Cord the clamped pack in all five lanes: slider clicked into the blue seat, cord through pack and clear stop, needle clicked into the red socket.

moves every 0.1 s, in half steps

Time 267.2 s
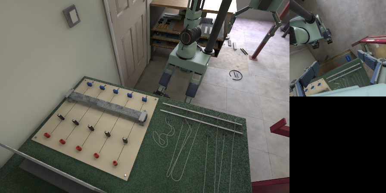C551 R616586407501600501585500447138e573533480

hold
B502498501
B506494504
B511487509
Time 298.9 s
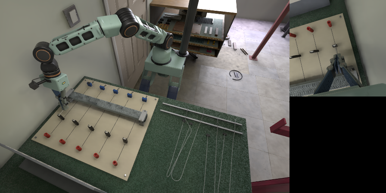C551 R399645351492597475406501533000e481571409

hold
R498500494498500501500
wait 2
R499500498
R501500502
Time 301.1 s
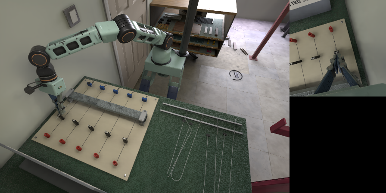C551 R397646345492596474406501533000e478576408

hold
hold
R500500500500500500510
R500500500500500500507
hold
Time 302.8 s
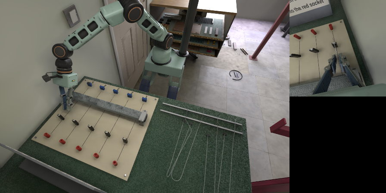C551 R400649353484586452406501533013e486558419

R500500500500500500487
hold
hold
hold
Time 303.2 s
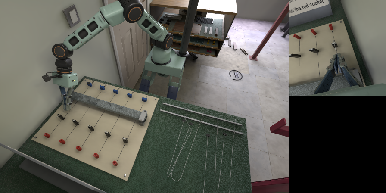C551 R400649353484586452406501533001e486558419

hold
hold
R499498498
R498494494508500498500
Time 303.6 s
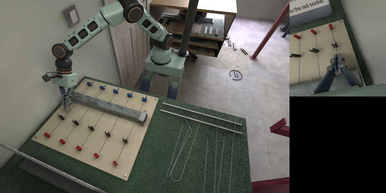C551 R400649353484587453406501533000e486558419

R496490487515500495500
R493488477521500493500
R492488475523500493500
R492492473521500493500
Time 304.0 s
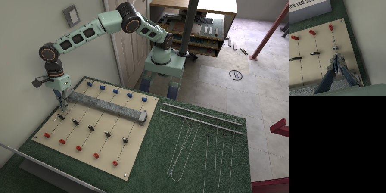C551 R398646348489594467406501533000e483566412

R492496473515500495500
R492498482
R496500487502500499500
hold
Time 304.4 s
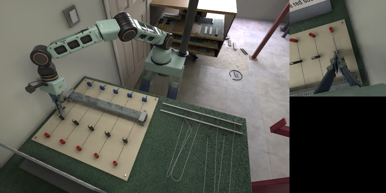C551 R397646345491596472406501533000e479574408

hold
R500500500
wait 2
R500500500500500500510
R500500500500500500507
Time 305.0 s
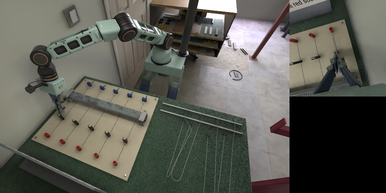C551 R397646345491596472406501533003e479574408

hold
hold
R501494504
R503480510
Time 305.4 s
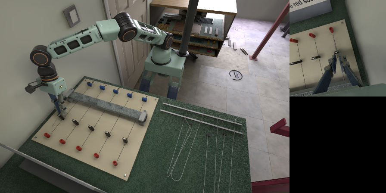C551 R397646345491596472406501533013e479574408

R504468511498500501500
R503460510492500502500
R496468495481500506500
R492480473466500511500
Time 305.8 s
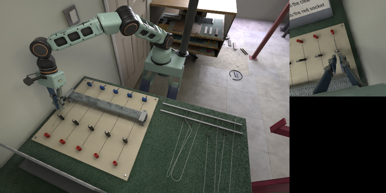C551 R397638346489593465406501533013e482568411

R487500460460500513500
R485516461466500513500
R485528467478502509500
R492536475
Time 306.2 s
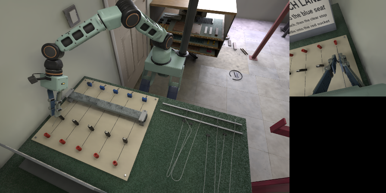C551 R394641338481581445406501534013e483563416

R495532483496500501500
R497522490
R497508497
hold
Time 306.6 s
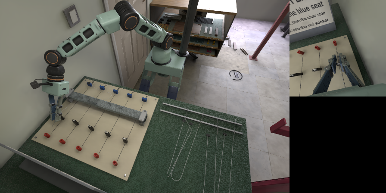C551 R394646336481580443406501534013e481565415

R499500498500500500487
R500500500
hold
hold
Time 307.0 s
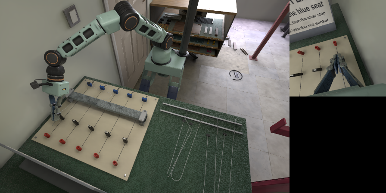C551 R394646336481580443406501534001e481565414

hold
hold
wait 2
R498500494494500502500
R496500487489500504500
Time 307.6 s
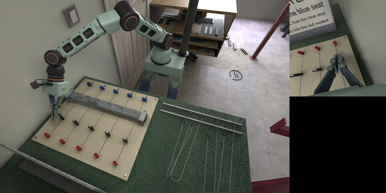C551 R394646336481580443406501534000e481565415

R492502475489500504500
R490504468493498504500
R490502470502488512500
R494496481507474521500
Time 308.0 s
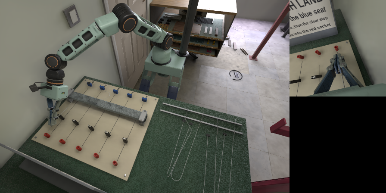C551 R391646329479576438405498530000e479568414

R496488487511456536500
R494486489516440550500
R496486487518430557500
R494486487521428558500
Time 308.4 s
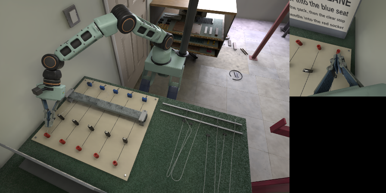C551 R391643327479575438407464488000e477569415

R494486487521428558500
R496486487521426558500
R496488489519426559500
R496490489519426559500
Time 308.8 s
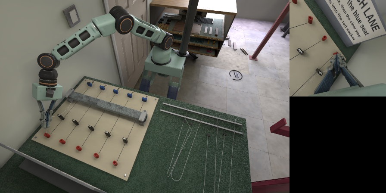C551 R390641324479575438451437440000e474570416

R494490489519428561500
R496492489521428558500
R497494490521428558500
R496496493521426558500
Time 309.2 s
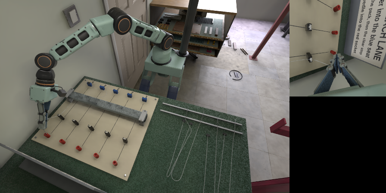C551 R389639321479576438519441422000e472572418

R498496492519426559500
R498496492521426558500
R498496494520430557500
R498498494519436553500
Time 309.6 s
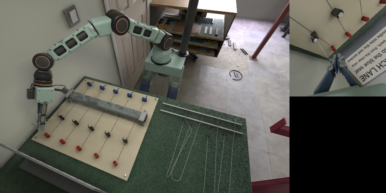C551 R388638320480576438572468438000e469573419

R499500496513448542500
R499500496510462530500
R499504498505480517500
R500508500502492508500
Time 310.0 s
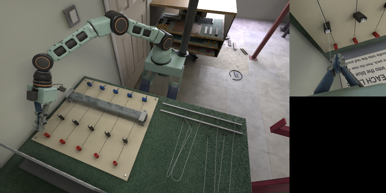C551 R388638319479576438594498466000e468574420

hold
hold
hold
hold
hold
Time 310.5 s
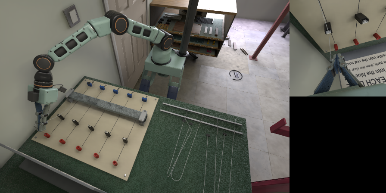C551 R388639319479576438594499467000e468574420

R500508500502500499500
R500516500
R500524500
R500526500
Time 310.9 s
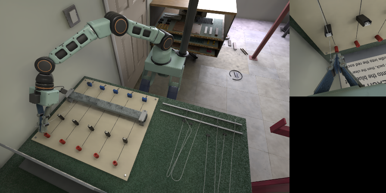C551 R388643319479576439594499467000e467575419

R500522500
R500516500
hold
hold
hold
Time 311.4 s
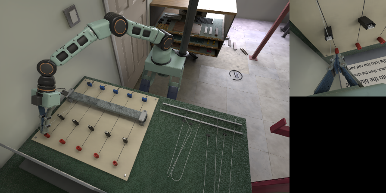C551 R388645319479576439594499467000e467576419

R502508499
R502512499e504504492
R500516500e503506491
R500518500e500506494
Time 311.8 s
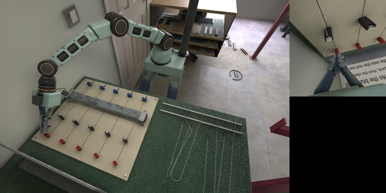C551 R388645319479576438594499467000e467576419

R500520500
hold
hold
hold
R500522500
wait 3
R500512500
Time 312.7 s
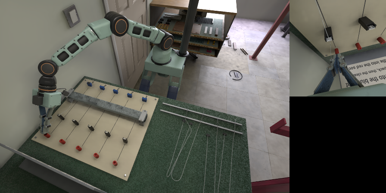C551 R388645319479575438594499467000e467576419

R500506500503500497510
R500504500
R499502498502500499500
hold
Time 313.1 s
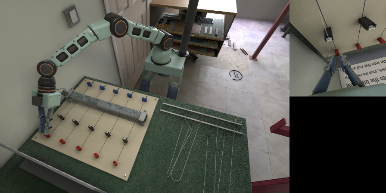C551 R388646319480576439594499467016e467576419

R501496502
R504488511
R507474521
R515458533
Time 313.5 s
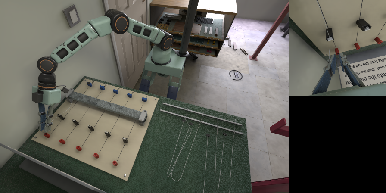C551 R389642322479576439594499467016e468573420

R522448537502500499505
R539452525504502499500
R560468510507504496500
R583486505510506493500
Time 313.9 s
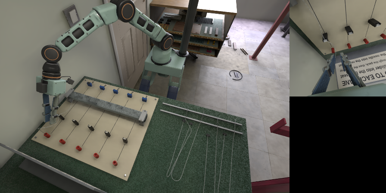C551 R400634327479579442594498465021e476562425

R599496506512508492500
R605498507515508493500
R607500506515508493500
R607500508514508491500
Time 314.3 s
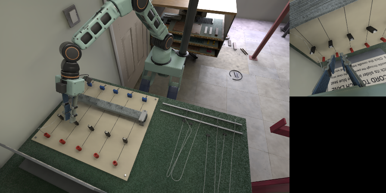C551 R423633329480585451591497459021e491551425

R606500508514508491500
R607500506514506491500
R607500506514506491500
R607500508514508491500
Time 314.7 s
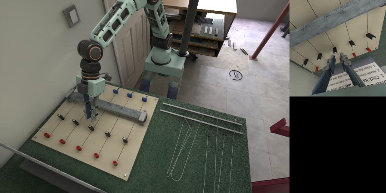C551 R446633330483590460588496453021e505545426

R607500506514508491500
R607500506514508491500
R607500506514508491500
R607500508514508491500
